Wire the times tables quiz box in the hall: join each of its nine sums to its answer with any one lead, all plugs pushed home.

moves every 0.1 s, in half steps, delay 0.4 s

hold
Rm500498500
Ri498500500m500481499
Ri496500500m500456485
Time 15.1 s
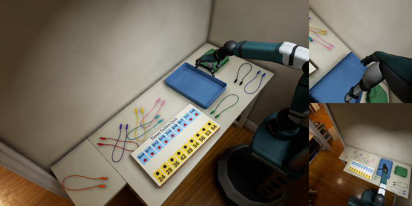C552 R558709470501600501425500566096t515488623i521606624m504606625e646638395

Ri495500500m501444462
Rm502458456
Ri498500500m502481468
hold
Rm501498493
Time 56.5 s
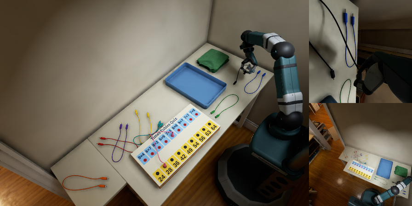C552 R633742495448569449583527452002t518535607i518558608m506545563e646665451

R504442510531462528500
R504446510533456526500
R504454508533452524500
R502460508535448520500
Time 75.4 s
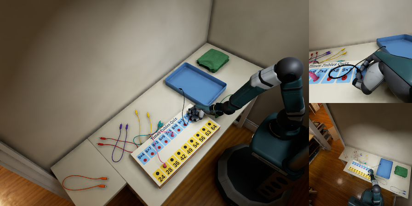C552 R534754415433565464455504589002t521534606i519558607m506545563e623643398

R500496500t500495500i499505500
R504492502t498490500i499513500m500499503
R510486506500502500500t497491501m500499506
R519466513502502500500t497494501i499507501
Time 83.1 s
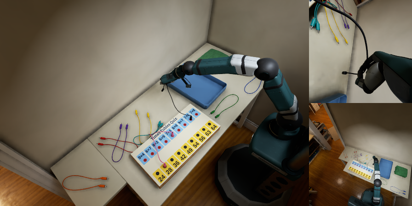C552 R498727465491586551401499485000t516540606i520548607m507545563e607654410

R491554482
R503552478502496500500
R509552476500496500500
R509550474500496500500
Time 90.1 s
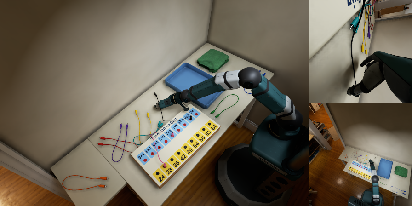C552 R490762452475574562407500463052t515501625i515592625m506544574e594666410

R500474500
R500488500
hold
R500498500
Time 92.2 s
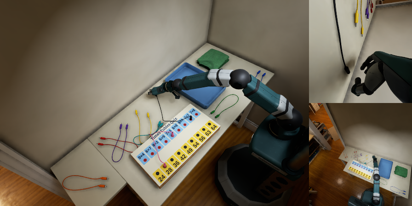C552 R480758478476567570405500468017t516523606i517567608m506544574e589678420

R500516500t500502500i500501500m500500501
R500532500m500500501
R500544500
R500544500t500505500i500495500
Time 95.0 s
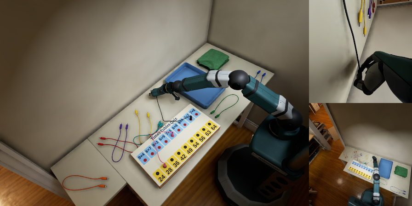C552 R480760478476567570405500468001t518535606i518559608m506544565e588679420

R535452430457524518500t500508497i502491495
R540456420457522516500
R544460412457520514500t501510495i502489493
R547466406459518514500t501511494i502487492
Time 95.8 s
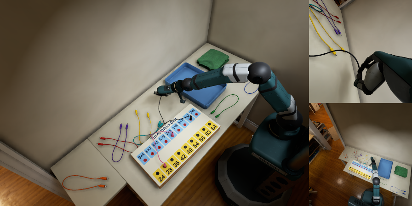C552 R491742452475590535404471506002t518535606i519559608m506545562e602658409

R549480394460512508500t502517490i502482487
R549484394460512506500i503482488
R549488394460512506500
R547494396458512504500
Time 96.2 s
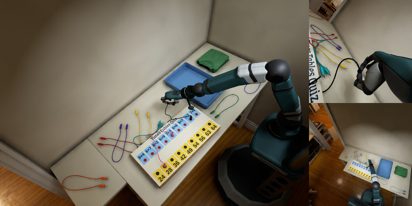C552 R502736430468594511409466525001t517535606i519558608m506545562e614648400

R547500400454514504500
R543514406452516504500
R538528416452518502500
R531546433452520500500
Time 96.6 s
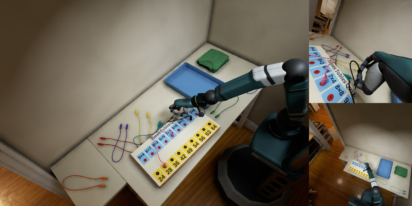C552 R512732407462591486415471543001t517535606i519558609m506545562e627642393

R522556453458520500500t502515492i503483489
R511554473472514501500t502513494i502485491
R505540486486506499500t502509496i502489493m500501499
R502522494494502500500t501508496i501491494
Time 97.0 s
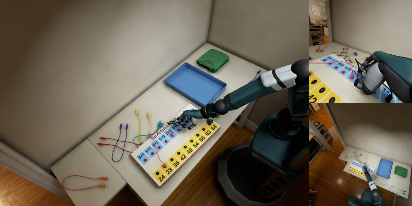C552 R521736388456580460422488562001t517535606i519558609m506545562e633640390

Ri500491494
Rm500500501
hold
R500500498
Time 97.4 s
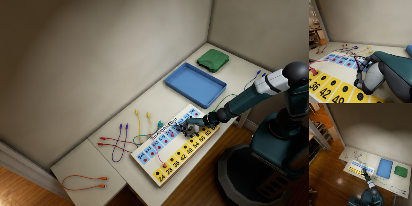C552 R523746382452572450428500570002t518535606i520558609m506545562e627641389

R499502488500496500500
R497504474502492500500
R494506454504488500500
R493510442504484500500
R494514452502488500500
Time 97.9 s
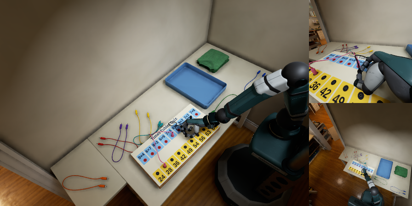C552 R523746382452572450428500570002t518535606i518558609m506546563e626642389

R497514472500494500500
R501514486500496500500
R500512494
R500508500
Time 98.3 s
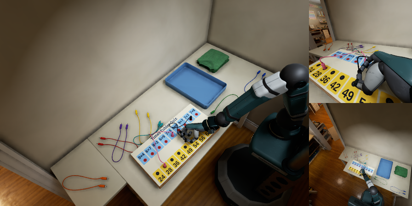C552 R522748373456573448423498563002t518535606i518558609m506546563e623643387

R500506500
hold
hold
Rt501510495i503489493
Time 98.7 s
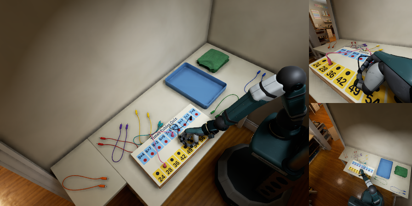C552 R522751369458573447421498561002t518535606i518558609m506546563e620644386

R500504502t501513493i503487491
R500506502t501512494i502487492
R500510500t500509496i500490494
R502516500t501511495i502489493
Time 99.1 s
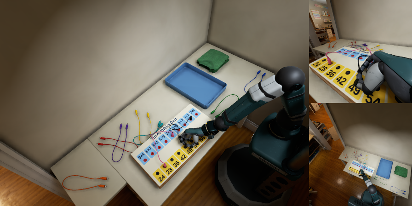C552 R522752369458573447421498561002t518535606i518558608m506546563e620644385

R502520500t500513493i502487492
R504520500t501515492i502486491
R504522500t501517491i501484490
R502524500t501518490i502483489
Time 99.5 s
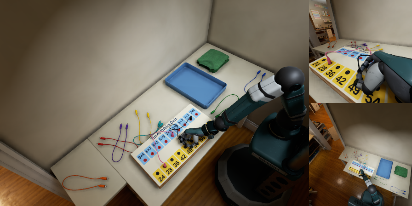C552 R522752369458573447421498561002t518534606i519558608m506546563e619645385

R502520498
R502518498
hold
hold
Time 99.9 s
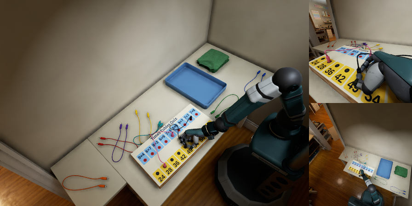C552 R522755370457573447421498561002t519535606i518558607m506546563e617646385

hold
R500506498t501514493i502487493
R500500500500500500500t501505498i501495498
R500498500500500500500t500498500i499501500
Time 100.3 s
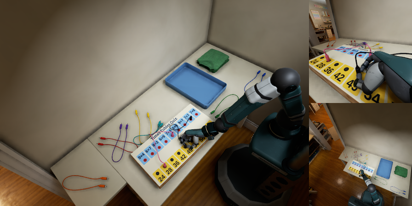C552 R522756370457573447421498561002t518535606i519558607m506546563e616646385

R498496500t500496501i497503499
R498494498498500500500t501495502i499503499
R498492498496502502500t500496500
R498488498494504504500t500499499
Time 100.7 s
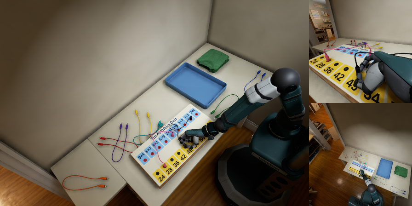C552 R522756370457573447421498561001t518536606i520558608m506546563e616646385

R498486496492504504500t499506499i500496501m500498512
R498488496494504504500t499505500i500496501
R498490498496502502500i500496501
Rt500501498i500497498m500500503
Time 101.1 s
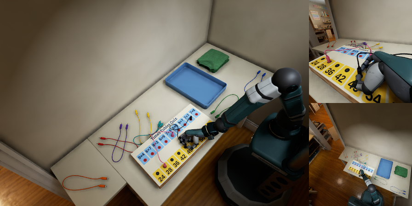C552 R522755369456572446421499562007t518531607i519561607m506546563e617646385

R500498500498500500500t502508495i502491494m500500498
R500500500t502515491i503486490m500500497
Rt503516490i504485489m500500497
Rt502517490i503483489m500500497
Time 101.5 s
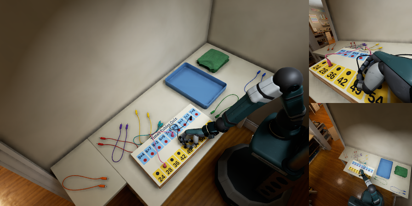C552 R521752369454569444423500564002t517534607i518559609m506543574e618645385

R500498500500500500500m500500497
Rm500500497
Rt502514492i503486491m500500497
Rt502515492i503485491m500500497
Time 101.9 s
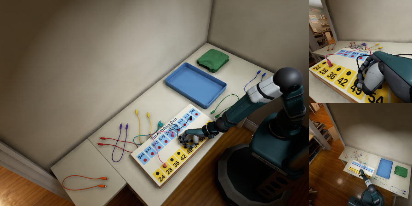C552 R521752368453568444423500564001t517535606i518559608m506543571e618645385

R502500502498502500500t502511494i502488493m500500497
R502502502496504502500t502508496i502491495m500500497
R502504502494504502500m500500497
R502510502494504500500m500501498
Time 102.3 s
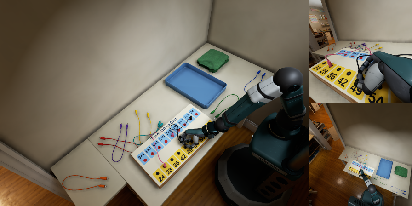C552 R521752368453568444423500564001t517535606i518558608m507543567e618645385

R502514502t501510495i502489494
R504518500t501512494i502487493m500501499
R504522500t500514493i502486492
R502522498t501515492i503484490
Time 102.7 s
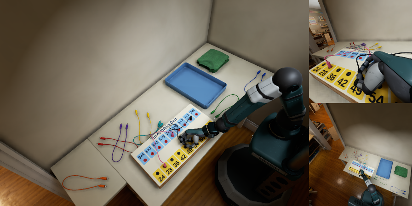C552 R521752369451566443425502566001t518535606i519558608m507544564e617645385

R502520498t501517490i503483488
R502516500
Rt500516491
hold
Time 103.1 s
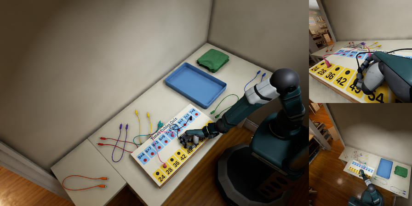C552 R522755369451565442425502566001t519535606i520558608m507545563e615646385

hold
R502502500t500509496i502490495
R502498500t500501500i500499500
R500496500t500498500i500502500
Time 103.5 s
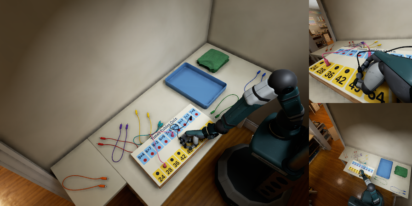C552 R521756369451565442425502566001t520535606i518559608m507545562e614647385

R500494500498502500500t500495501i499504500
R506490506t498489500i498511499m500499503
R511480513500502500500t498488500i499511499m500499507
R515454525504504500500t498493500m500498507
R516430539508504498500i500503500m500499507
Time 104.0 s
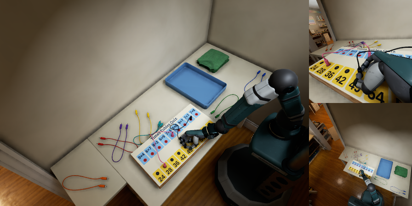C552 R521756369451566442425502566003t520535606i518559608m507545562e614647385

R509420561520500497500t499500500m500500505
R498422582530498495500m500501504
R493438604532500494500
R498456616530504491500
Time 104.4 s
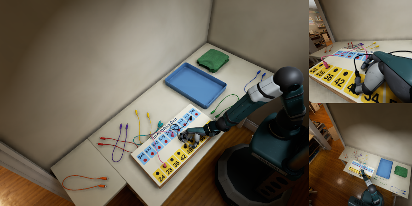C552 R523750372450566444426502568019t518523606i517570607m507543568e621644386

R506470624526508491500
R512476629522510491500
R520482629520512491500
R530486630520512491500
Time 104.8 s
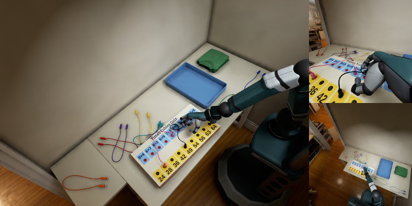C552 R524735389452577457427492567019t517523606i517571607m507543574e636639389

R538488628518514491500
R544490626516514491500
R552494625517514489500
R558496623515514489500
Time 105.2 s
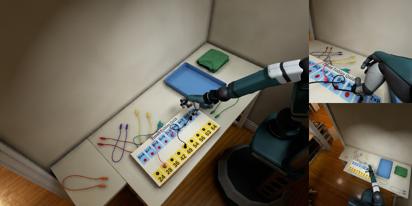C552 R527729416456586475430485570019t517523606i517571608m507544574e641638392

R564496619515516489500
R570496616513516487500
R577498612513516487500
R583498608513514487500
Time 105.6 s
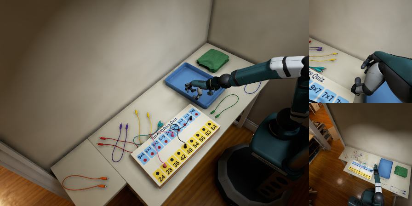C552 R536727442461591490436481575019t517523606i517571608m507544574e643638394

R589500604511514487500
R593500601511516487500
R597500595509514484500
R600500591509514484500
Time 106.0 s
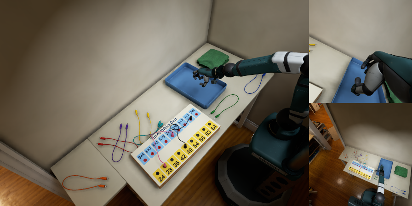C552 R551726466469595502443479579019t517523606i517571608m507544574e645638396

R606502587509514484500
R608502583507514484500
R612502578505514482500
R617502574505512482500
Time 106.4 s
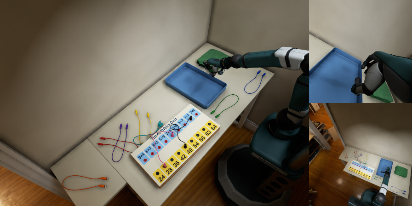C552 R570726487480597512449479583019t517523606i517571608m507544574e646638398

R617502568505512482500
R619502564505510482500
R623504558503510480500
R628504554501508478500t500504500i500496500
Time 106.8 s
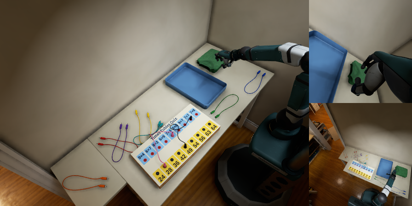C552 R593726504493598517455481587019t517523606i517571608m507544574e648638401

R628506546501506478500t500504499i500496499m500500499
R626506542501502476500t500503500i500496500m500500501
R622504536499498472500t501504499i501496499m500500499
R613506530497494472500t500500501i500499501m500500501
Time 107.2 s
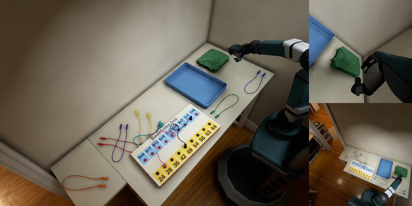C552 R618726517507598520460485590019t517523606i517571608m507544574e650639405

R585506520497492476500t500503499i500496499m500500499
R554506511497492482500t500499501i500501501m500500501
R528504505498494490500t500499500
hold
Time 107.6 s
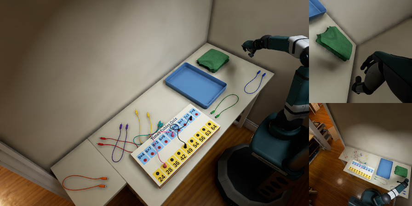C552 R644726525524595519459492591013t517527606i517566607m507544574e653640411

hold
hold
hold
B500500503
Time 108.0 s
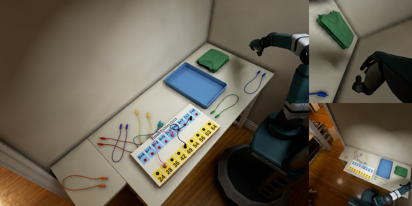C552 R657727528536591519453500588012t517528606i518566608m507543574e654641414

B500500509
B500500517
B500500524
R498500500 B500500530
B500500536
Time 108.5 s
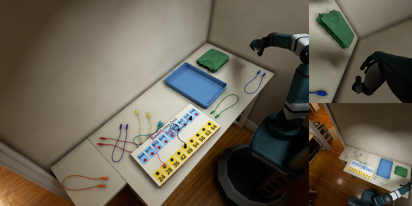C552 R657727528536591519453500588013t517527606i518566608m507544574e654641414

B500500542
B500500547
B500500553
R498500498 B500500558
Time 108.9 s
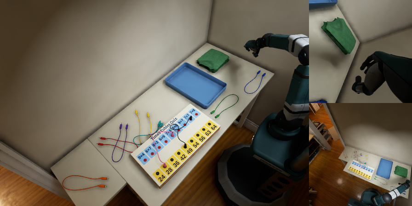C552 R647727527534591521447500585013t517527606i518566608m507544574e652641413

B500500563
B500500567
B500500571
B500500574
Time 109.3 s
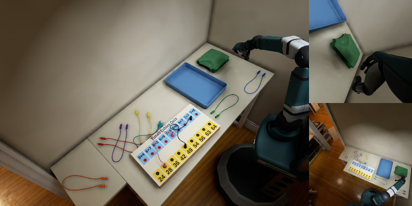C552 R626727523531591526436500576013t517527606i518566608m507544574e647641411

B500500577
B500500579
B500500582
B500500584
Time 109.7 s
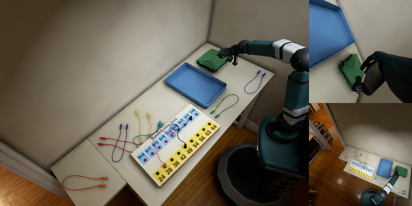C552 R597727512525591532421500562013t517527606i518566608m507544574e641641406

B500500584
B500500584
B500500584
B500500584
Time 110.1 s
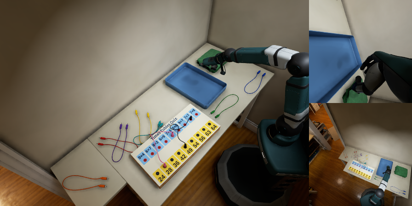C552 R567727491517591537409500541013t517527606i518566608m507544574e635641400

B500500582
B500500579
B500500577
B500500575
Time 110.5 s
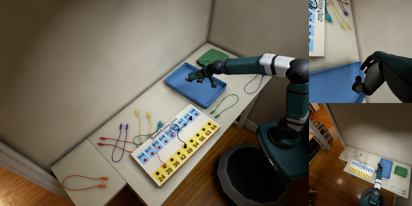C552 R541727462507591540401500517013t517527606i518566608m507544574e630641391

B500500572
B500500567
B500500562
B500500558
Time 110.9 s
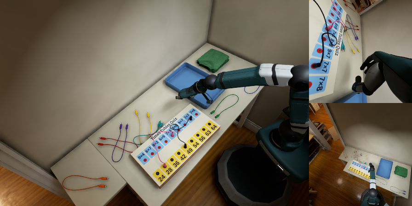C552 R525727430497591540400500492013t517527606i518566608m507544574e628641382

B500500553
B500500547
R500500500 B500500541
B500500536
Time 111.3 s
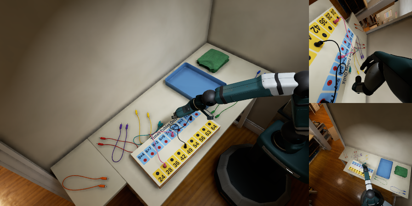C552 R517727400489591539404500472013t517527606i518566608m507544574e628641374

B500500530
R500500500 B500500523
B500500516
R500500502 B500500509
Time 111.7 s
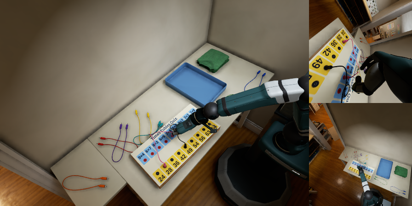C552 R516727378483591537409500458013t517527606i518566608m507544574e629641369

hold
B504500500
B511500500
R498500498 B519500500
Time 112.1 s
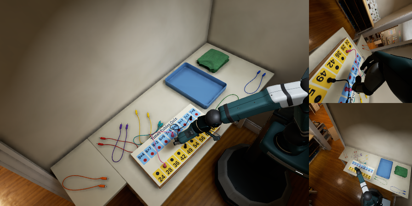C552 R516727367480591536413500451013t517527606i518566608m507544574e630641366

B526500499
B532500499
B538500500
B543500500
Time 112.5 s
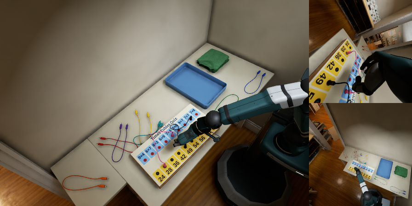C552 R515727365480591535413500451013t517527606i518566608m507544574e629641364

B549500500
B554500500
B558500500
B562500500
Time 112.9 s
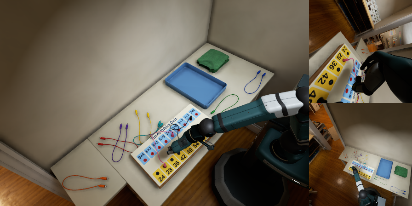C552 R506727354480591535413500451013t517527606i518566608m507544574e620641354

B566500501
B569500501
B570500500
B571500500
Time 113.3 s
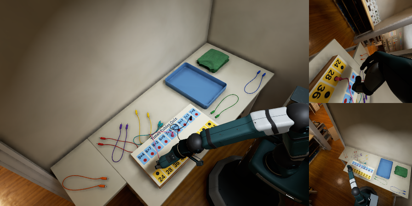C552 R491727336480591535413500451013t517527606i518566608m507544574e605641336

B572500500
B573500501
B572500501
B570500500
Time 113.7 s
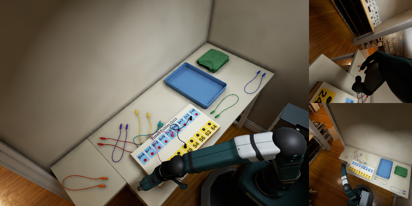C552 R472727313480591535413500451013t517527606i518566608m507544574e586641313

B567500500
B564500500
B561500500
B558500500
